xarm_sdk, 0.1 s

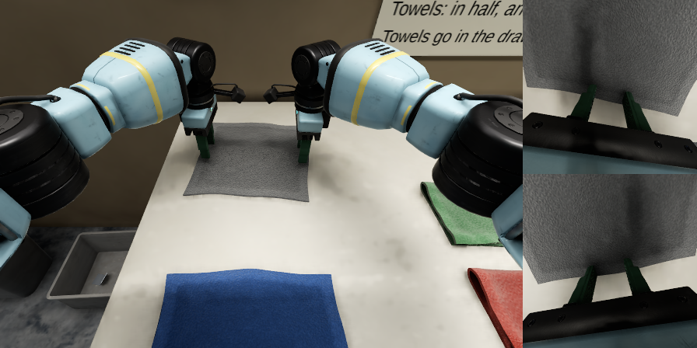R 682 -100 826, -1 1 -100, 100 -7 -1, 45. L 697 133 827, 0 1 -100, -100 8 0, 44. Base. Head 0 46. Camera 223 0 1218, 70 0 -72, 0 -100 0
right.set_servo_cartesian([681.7, -100.0, 826.3, -179.5, -0.4, 86.3])
right.set_gripper_position(348)
left.set_servo_cartesian([697.1, 133.0, 827.0, -179.8, 0.3, -94.5])
left.set_gripper_position(337)
base.move(0.0, 0.0, 0.0)
head.move(0.0, 45.9)

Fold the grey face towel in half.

right.set_servo_cartesian([682.3, -99.9, 816.3, -179.5, -0.4, 86.3])
left.set_servo_cartesian([696.9, 133.7, 816.9, -179.8, 0.3, -94.5])
base.move(0.1, 0.0, 0.0)
